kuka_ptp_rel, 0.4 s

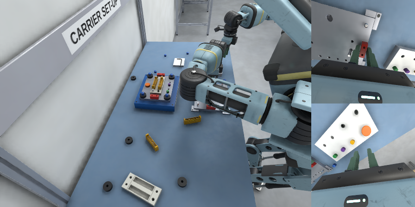R joints 123 64 -91 117 -87 92 -126, 450 -307 76, 1 0 -100, 0 -100 0, 25. L joints 117 3 -92 93 88 -88 113, 433 -64 31, 0 0 -100, 40 -92 0, 21. Torso joints 381. Base. Camera 195 707 670, 46 -53 -71, -81 -58 -9

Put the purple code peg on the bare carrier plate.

R: PTP_REL {A1 -0.49, A2 -2.80, A3 0.21, A4 -0.11, A5 -0.22, A6 -0.19, A7 2.68}
L: PTP_REL {A1 1.90, A2 3.96, A3 2.38, A4 4.10, A5 2.09, A6 -2.34, A7 -0.15}
